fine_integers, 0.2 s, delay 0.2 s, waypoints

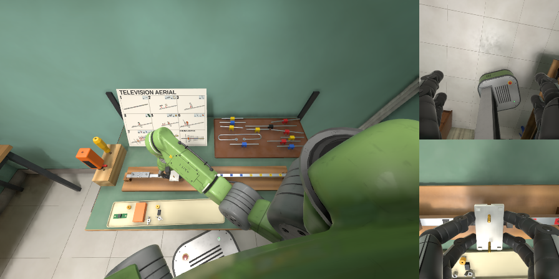R 428 -13 72, 0 0 -100, -40 -92 0, 34, tips 19 -24 146, 18 26 146, -18 25 146, -18 -25 146. L 20 541 134, 0 0 -100, 96 -28 0, 126, tips 18 74 147, 18 -74 147, -18 -74 147, -18 74 147. Base. Head -25 55. Camera 97 -29 753, 52 -24 -82, -42 -91 0
42833,-1306,7199,30734,-6411,56,3435,1862,-2441,14596,1842,2594,14581,-1842,2535,14575,-1842,-2503,14600,1956,54126,13419,-25123,-18815,-16,12610,1842,7400,14657,1842,-7407,14654,-1842,-7407,14654,-1842,7408,14653,0,0,0,-4359,9611

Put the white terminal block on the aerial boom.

42729,-1233,6504,30696,-6513,59,2047,1861,-1022,14146,1842,471,13866,-1842,411,13857,-1842,-388,13876,1883,54115,13425,-25151,-18794,-61,12610,1842,7401,14657,1842,-7408,14653,-1842,-7408,14653,-1842,7408,14653,37,-14,-8,-4357,9610
